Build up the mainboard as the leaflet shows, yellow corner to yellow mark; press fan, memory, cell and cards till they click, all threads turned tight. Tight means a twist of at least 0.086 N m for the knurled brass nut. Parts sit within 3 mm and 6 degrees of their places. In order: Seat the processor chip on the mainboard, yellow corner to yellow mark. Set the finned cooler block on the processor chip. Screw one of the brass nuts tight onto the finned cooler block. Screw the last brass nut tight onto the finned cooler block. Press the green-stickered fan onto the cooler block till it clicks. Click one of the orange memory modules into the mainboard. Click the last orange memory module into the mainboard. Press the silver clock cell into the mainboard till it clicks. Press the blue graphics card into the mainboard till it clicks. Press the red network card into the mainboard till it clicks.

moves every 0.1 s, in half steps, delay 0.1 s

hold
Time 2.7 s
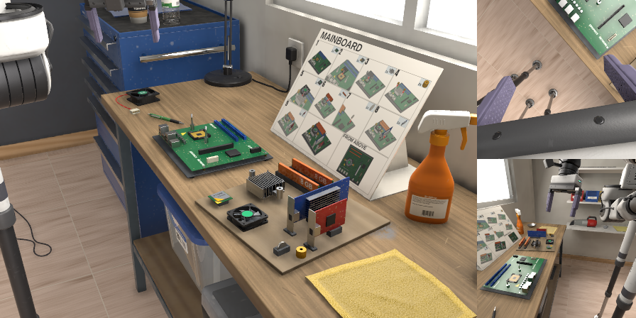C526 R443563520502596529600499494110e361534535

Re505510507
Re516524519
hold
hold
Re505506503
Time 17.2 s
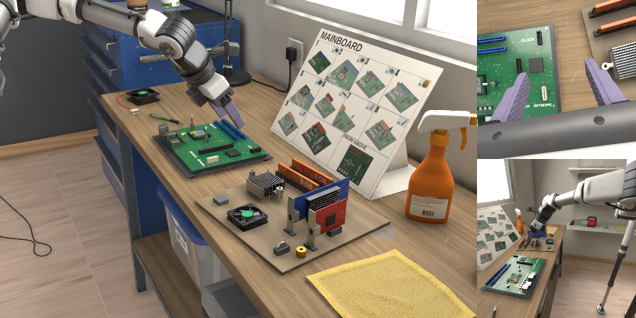C526 R498608516546584529554500416068e386539522

R530526440504498497500
R528528444503498495500
R525528447
R524528451502498498500
R522528455502498498500
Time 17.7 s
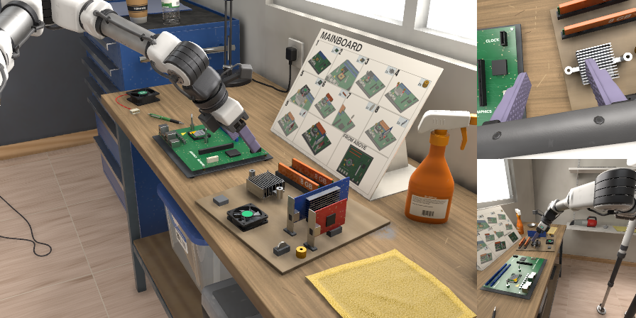C526 R505615501547582531556500417068e400544523

R521530458502498498500
R517528462
R516528467500498498500e542514494
R514526475e532514496
R509524482
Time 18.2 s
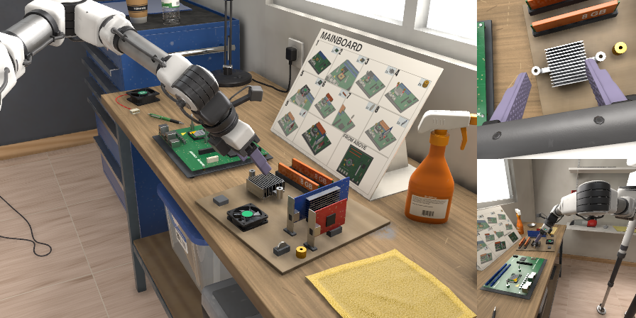C526 R510622491548581533557499418068e412549523

R504514491
R502506498502500500500
R500500500
hold
R500502500
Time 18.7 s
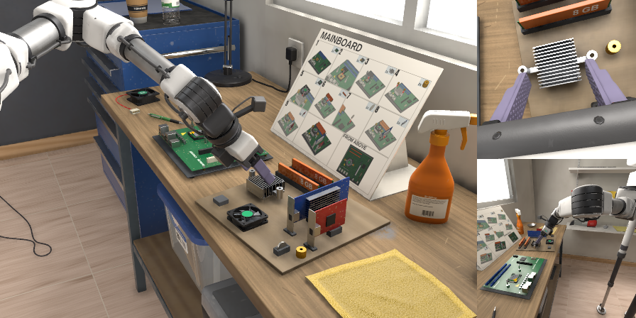C526 R512625488548581534557500418068e416551522

R500512500
R500522500
R498526500
R498524500
R500520500
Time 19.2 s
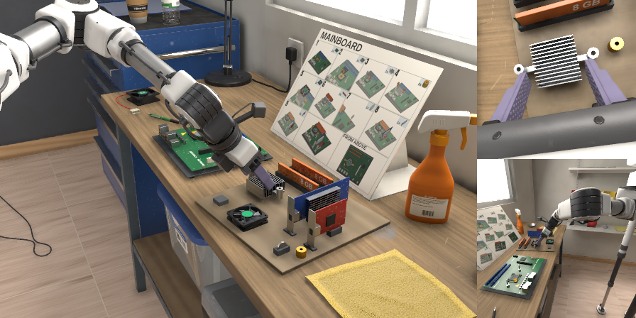C526 R512629488548581534557500418068e416554523

R500514500
hold
R500502498
hold
hold
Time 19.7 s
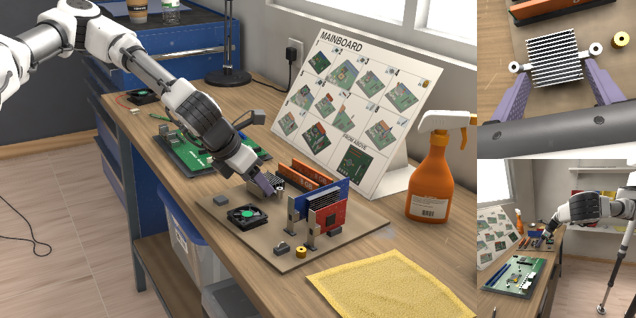C526 R512632489548581534557500418068e417556523

R500500500500500500484
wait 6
R500500500500500500494
hold
hold
R494486513
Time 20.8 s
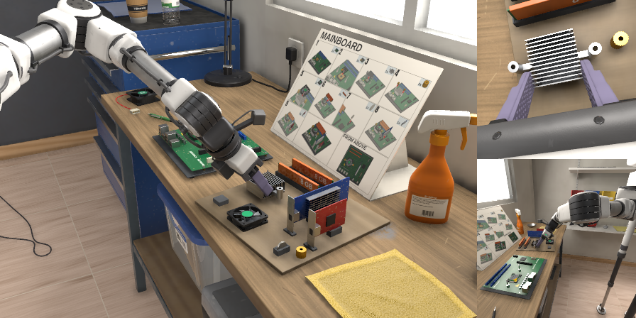C526 R512632488548581534557500418058e417556523

R485474527500502500500
R473464544500504498500
R466460557500506498500
R458462573500506498500
R454464584502506500500
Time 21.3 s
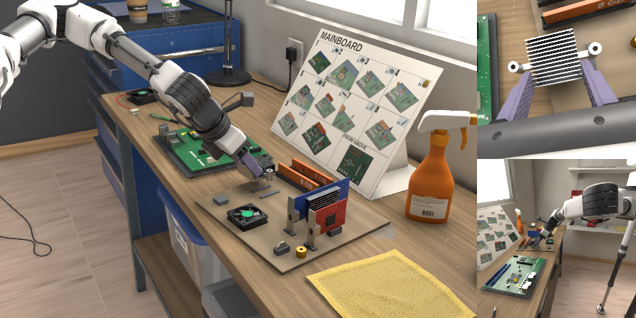C526 R507626496549581532555499417058e405550524

R450468591502506500500
R446470595
R443474598500504500500
R443478598502506500500e416464477
R443482600502506500500
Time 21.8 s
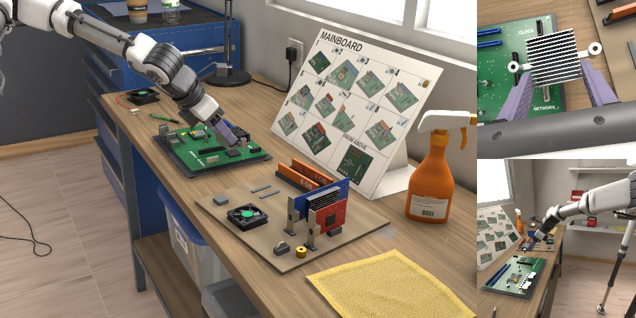C526 R492617522551581530551500414058e380541522

R443486598500504500500e431498480
R444492596500504500500e434524486
R446498593500504500500e441524487
R451506586502504500500e461516489
R455510577500504500500
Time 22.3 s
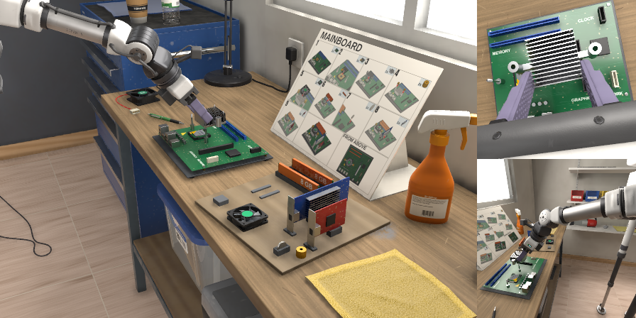C526 R478615547552580528547500412058e363541517

R463516562500504502500
R470516548
R485510527
hold
hold
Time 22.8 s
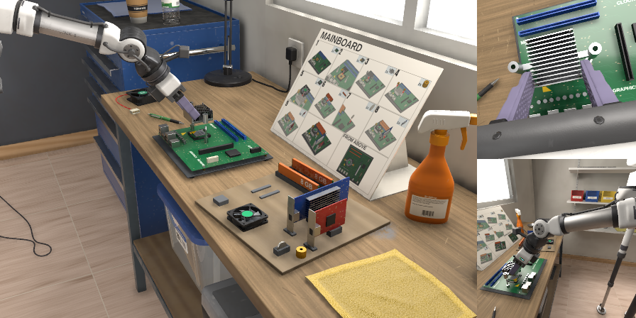C526 R470618560552581527545501411058e357545516

hold
hold
R500506500500502500500
R500510498
R500514498
R500516498
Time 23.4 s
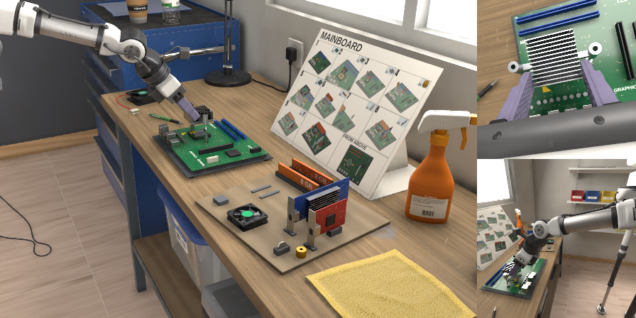C526 R470619560552581527545501410058e358546516

R500520500
R500522500e505506503
R500524500
R500522500
R500520500
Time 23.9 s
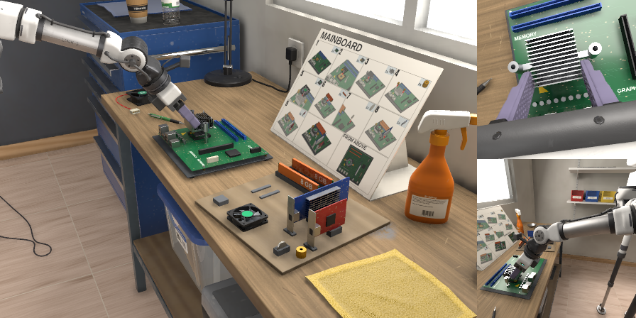C526 R471624560552581527544501410058e358548517

R500514500
R500510500
R500506500
hold
hold
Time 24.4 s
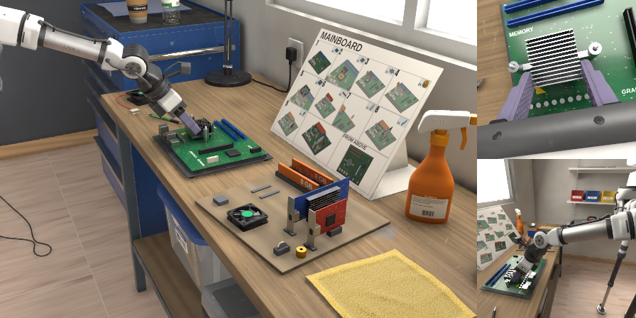C526 R471628560552581527545501410058e359550518

R500502500500500500513
hold
hold
hold
hold
hold
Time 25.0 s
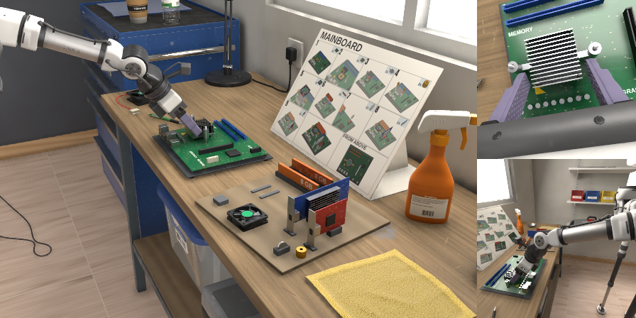C526 R471628560552581527545501411071e359551518

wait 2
R496482501505486505460
R494464501508472509460
R501452492508460513460
R507456482507452515500
R518462466503444516460
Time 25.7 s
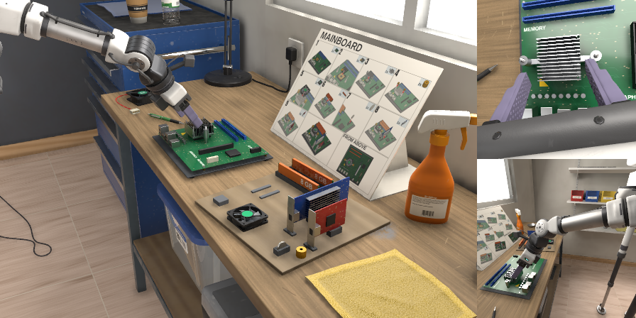C526 R470621558540582540562508422061e362545518

R527470450497440515474e599462516
R537478434492438514500e615468515
R543486427490436512500e622480512
R552494415486434511500e630498509
R557500410481434508500e627512503
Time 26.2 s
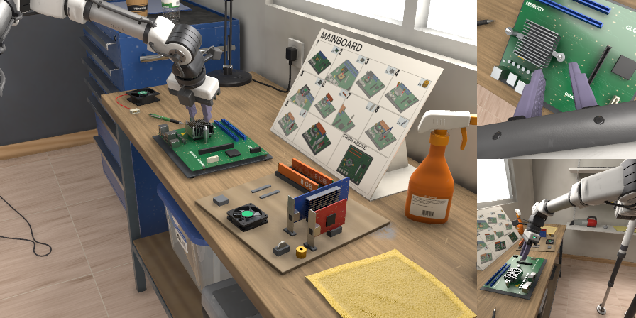C526 R479615543506588548592514464031e386536521

R562504403480432504500e620522498
R563508403480432500500e608528492
R565512401479432494500e597530488
R567516402480432491500
R569518402484434489500
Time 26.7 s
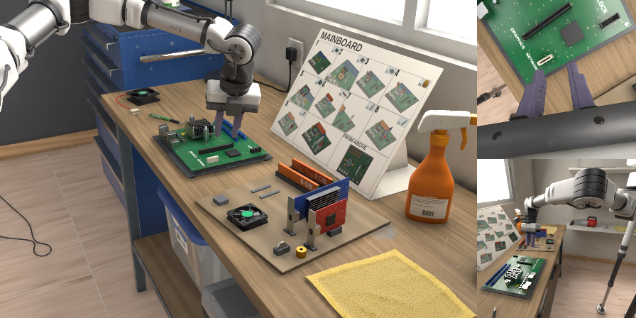C526 R495617518483595526597511521028e416541520

R572520403485436484500e566534484
R570522406487438482500e556530484
R570524408489440482500e554530482
R571526410491444483500e549530481
R568526416495448483500e547526479
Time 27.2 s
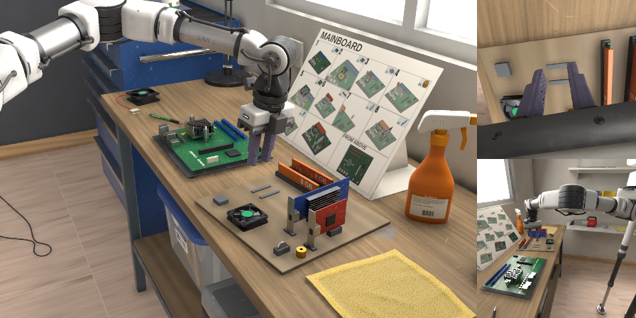C526 R514622494488599505573505568028e433550516

R562526426497454484500e543518478
R555526435499462486500
R543528447500470488500
R533526459498476490500
R519514480499486494500
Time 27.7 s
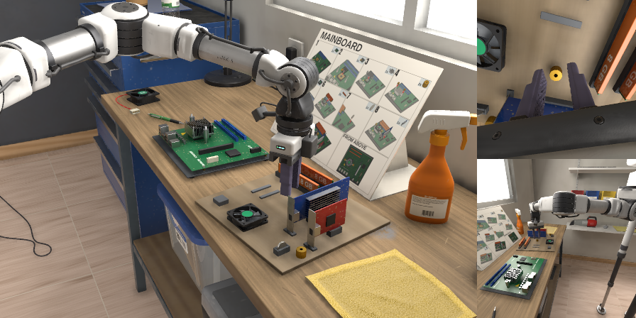C526 R528629476500600500545500589028e444556510

R507504493
hold
hold
R500510500
R500520500
R500524500
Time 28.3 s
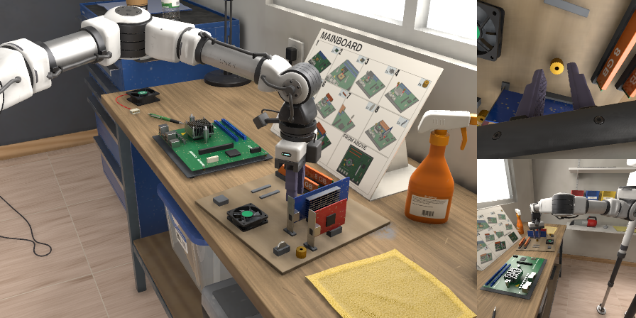C526 R529631475502600500542499591028e446558509

R500522500e506506497
R500516500
R500510500
hold
hold
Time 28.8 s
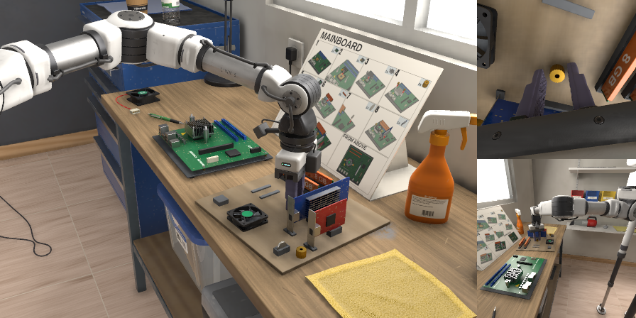C526 R529636475501600500542499591028e447560509

R500502500
hold
hold
hold
R500498500500500500487
hold
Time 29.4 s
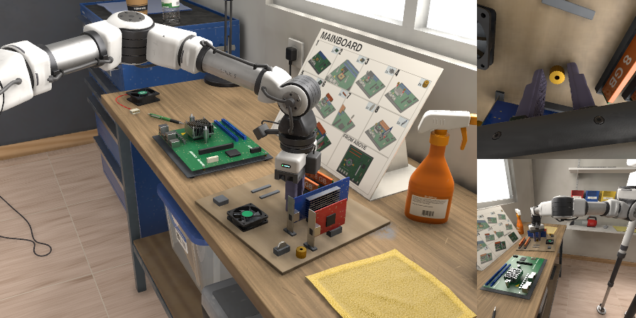C526 R529636475501600500542499591028e447560509

hold
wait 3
R500500500500500500497
hold
hold
R494490509500476498500
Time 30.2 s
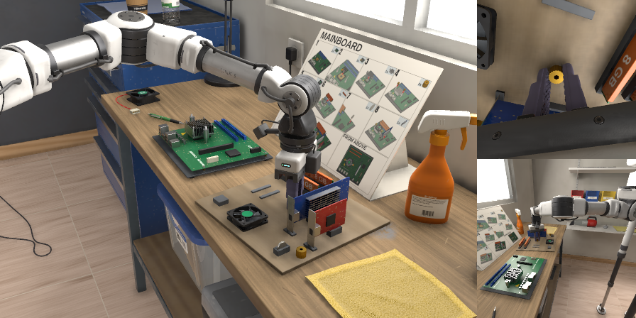C526 R529636475501600500542499591017e447560509

R488476521497452496500
R478468537497432496500e462476523
R471468550497420496500e452472527
R463470566498414498500e444470529
R457470575498412498500e434474530
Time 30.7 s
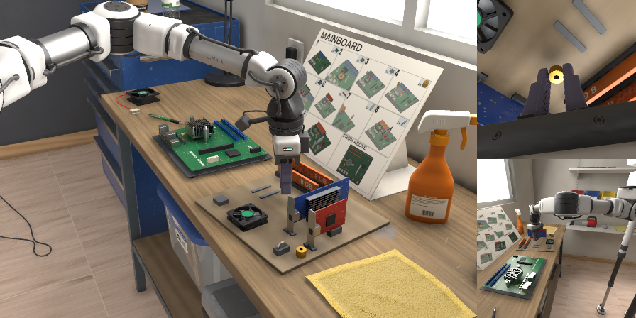C526 R524630483505600499491501600017e439556513

R448470585500412500500e434468526
R444472592500412500500e429470525
R442476596500414502500e429474521
R440478596498414502500e432480519
R440482596498412502500e435480514
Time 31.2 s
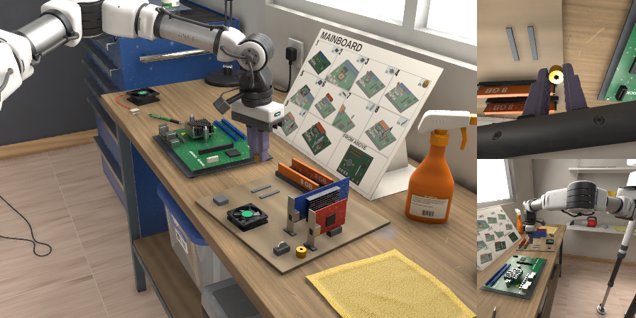C526 R511623506505600502424502565017e422549520

R441482598500412500500e435476510
R439486599500412502500e442480507
R439486599498414502500e448486505
R438488597498414500500e454488504
R438492597500414500500e454490502
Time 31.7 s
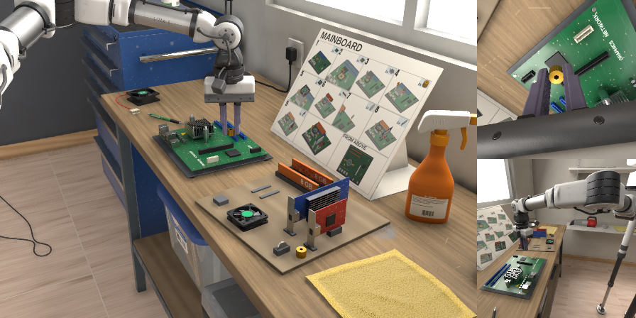C526 R495619531502600503400502492017e406544523

R438494597500412500500e462490501
R439496599500412500500e465494500
R440498594498414500500e472500501
R443502590498414500500e480504502
R450506580500414500500e484504501
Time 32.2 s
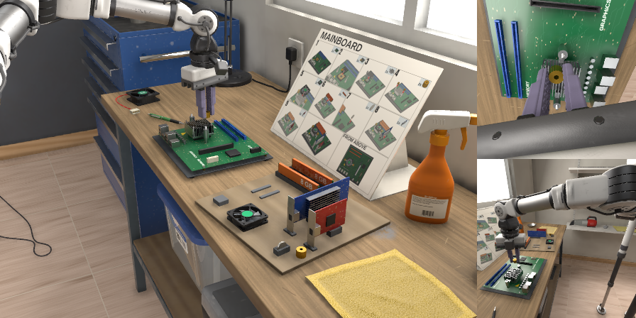C526 R479617556501600502435502424017e396542523

R456510571500416500500e488506500
R464512558500424500500e494508501
R471512544500438500500e498508502
R484510525500464500500e498504500
hold
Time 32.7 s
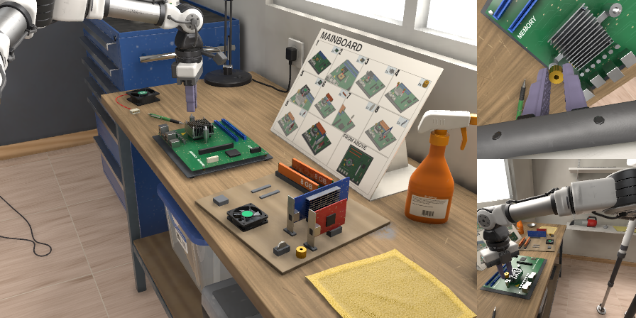C526 R469620572501600501494501400017e394544524

hold
hold
R500504500500500500500
R500510500
R500514500
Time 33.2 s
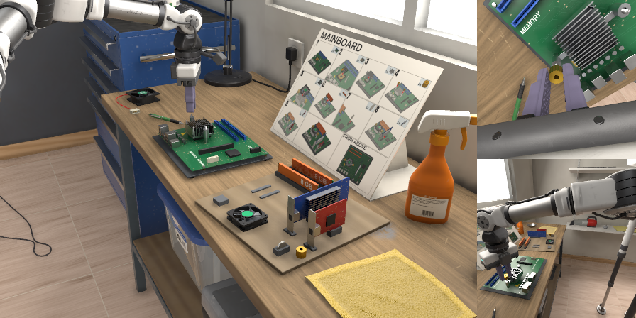C526 R469621572501600501497501400017e394544524

R500512500
R500510500
R500506500500502500500
R500504500500512500500
R500502500500526500500
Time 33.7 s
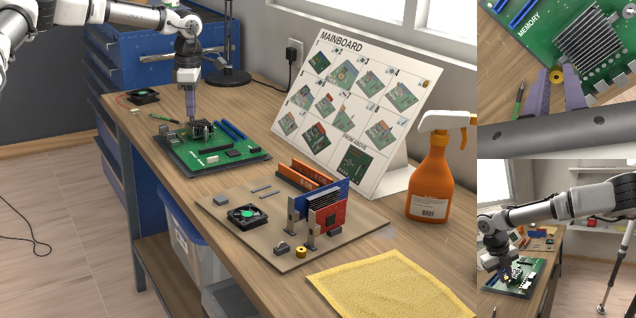C526 R469623572501600501496501400017e394546524

R500502500500548500500
R500502500500568500500e496508501
R500502500500592500500
R500502500500610500500e494512501
R500502500500618500500
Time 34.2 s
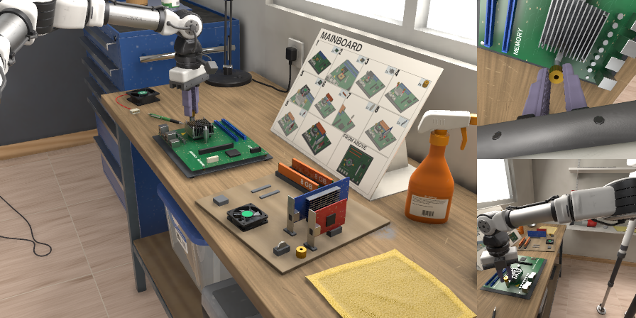C526 R469623572501600502441502419017e393548525

R500502500500620500500e496514503
R500502500500620500500
R500502500500620500500e498512502
R500502500500620500500
R500502500500620500500e496510501
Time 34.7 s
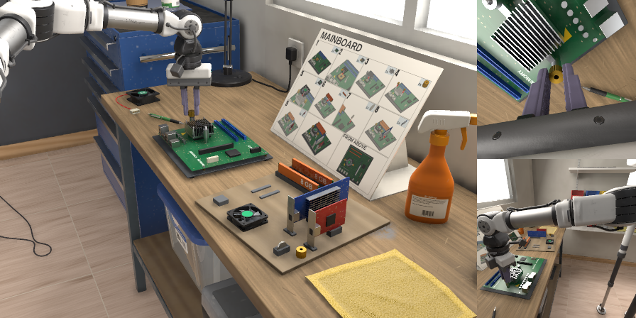C526 R469623572501600502401501512017e392552525

R500502500500620500500
R500502500500620500500e500510502
R500502500500620500500
R500502500500620500500e498508500
R500502500500620500500
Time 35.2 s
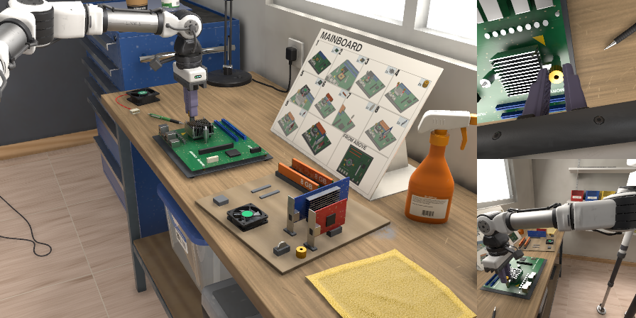C526 R469623572501600501462499593017e391555525

R500502500500620500500e500504500
R500502500500620500500
R500502500500620500500
R500502500500620500500e498510500
R500502500500620500500
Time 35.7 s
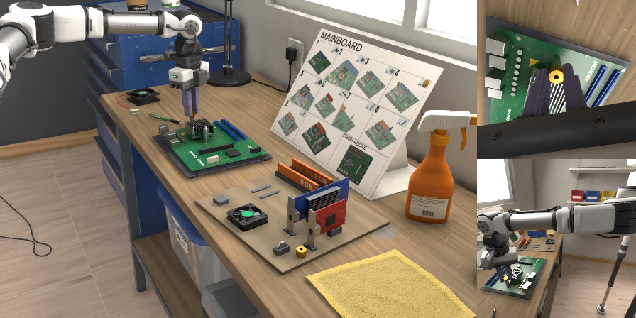C526 R469624572501600501562499578017e391557526

R500502500502620500500e498502500
R500502500500620500500
R500502500500620500500e496504499
R500502500500616500500
R500502500500600500500
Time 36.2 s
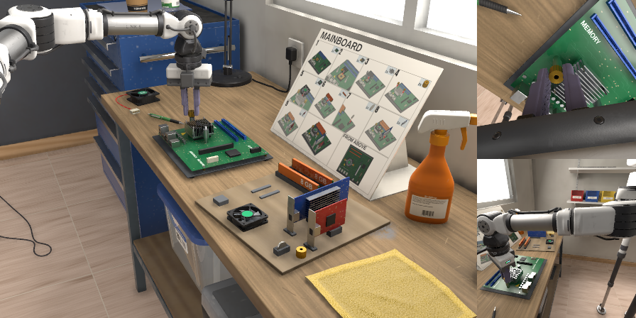C526 R469624572501600501599499484017e391559526

R500502500500576500500e496504499
R500502500500544500500
hold
hold
hold
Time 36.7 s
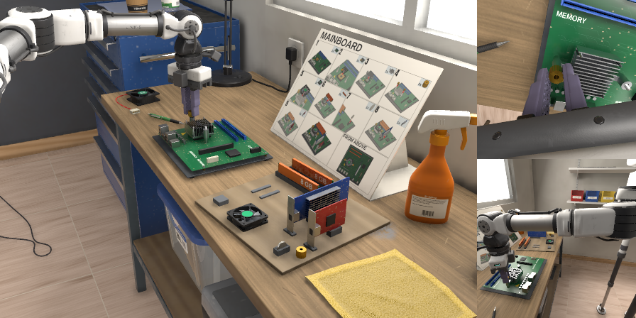C526 R469624572501600502581500441017e391560526

R500502500500498500507
R500502500500496500500
R500502500500490500500
R500502500500480500500
R500498500500464500500
R500498500500446500500e498494498
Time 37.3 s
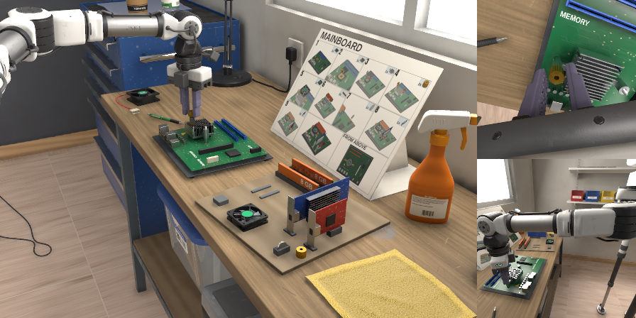C526 R469624572501600502587500450024e391560526

R500500500500418500500
R500500500500394500500e502490500
R500500500500382500500
R500498500500378500500e502490500
R500500500500378500500
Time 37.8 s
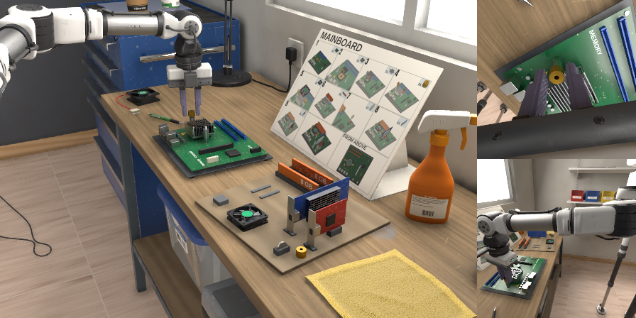C526 R469624572501600501595499531024e391558526

R500500500500378500500e502490500
R500500500500378500500
R500500500500378500500e502490500
R500500500500378500500
R500500500500378500500e500488498
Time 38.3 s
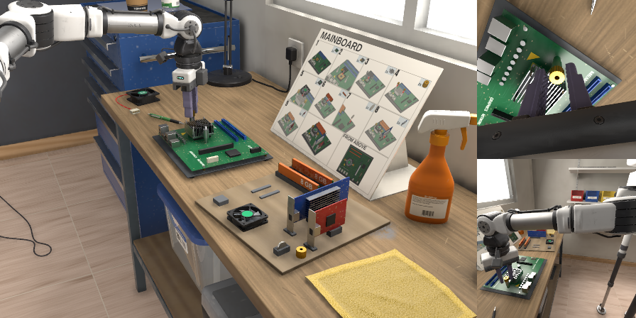C526 R469624572501600501518499598024e391557526

R500500500500378500500
R500500500500378500500e504488499
R500500500500378500500
R500500500500378500500e504488499
R500500500500378500500
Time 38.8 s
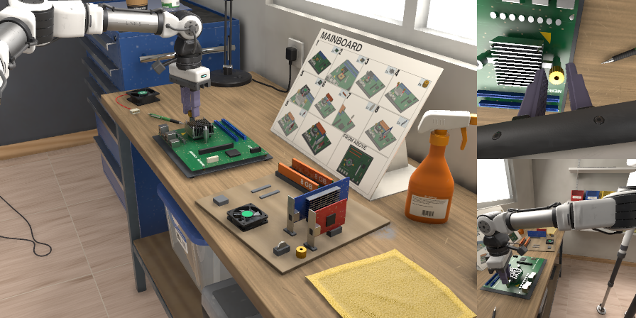C526 R469624572501600502421500562024e391554525

R500500500500378500500e502486498
R500500500500378500500
R500498500500378500500e504484497
R500500500500378498500
R500500500500378500500e506482497
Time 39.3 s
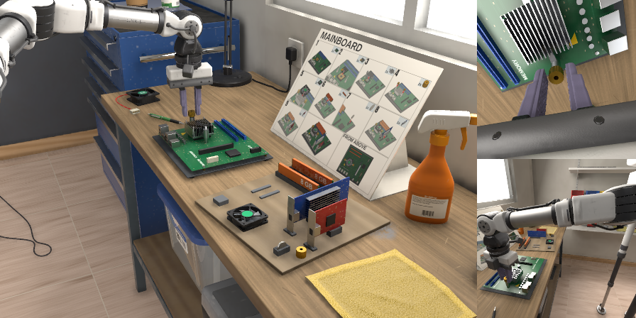C526 R469624572501600502409501459024e392551525

R500500500500378500500
R502500500500382500500e508482497
R500500500500398500500
R500498500500422500500
R500500500500456500500
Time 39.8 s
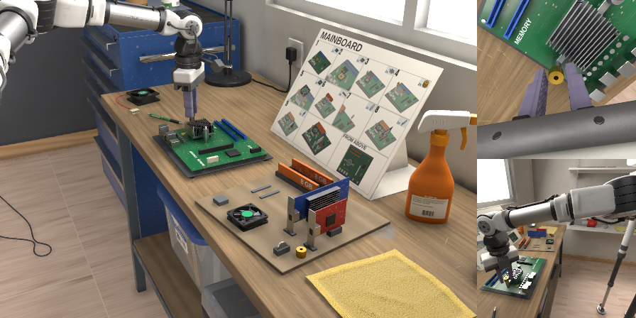C526 R469624572501600501484502401024e394547524

hold
hold
hold
R500500500500502500490
R500500500500504500500
R500500500500510500500
